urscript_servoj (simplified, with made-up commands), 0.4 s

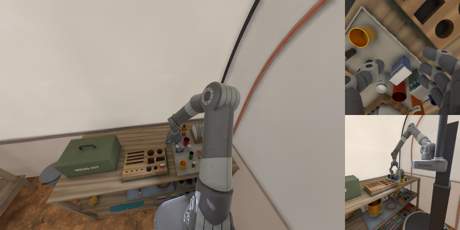R joints 29 39 31 115 -44 40 -22, 548 -30 165, 0 1 -100, 82 57 1, 67, tips 0 -46 176, 30 45 177, 0 44 178, -30 45 177. Torso joints 840. Base. Camera 22 133 959, 74 -21 -64, -27 -96 0
servoj([0.5113, 0.6843, 0.5332, 2.0008, -0.7689, 0.7040, -0.3767])
rq_move(142)
set_thumb([0.000, -0.046, 0.176])
set_index([0.030, 0.045, 0.177])
set_middle([0.000, 0.044, 0.178])
set_ring([-0.030, 0.045, 0.177])
set_torso([0.840])
set_base([0.000, 0.000, 0.0000])

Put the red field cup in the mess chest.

servoj([0.5144, 0.7250, 0.4610, 1.8824, -0.7017, 0.7543, -0.2447])
set_thumb([0.000, -0.047, 0.176])
set_index([0.030, 0.045, 0.178])
set_middle([0.000, 0.045, 0.178])
set_ring([-0.030, 0.045, 0.178])
set_base([0.000, 0.000, 0.0005])
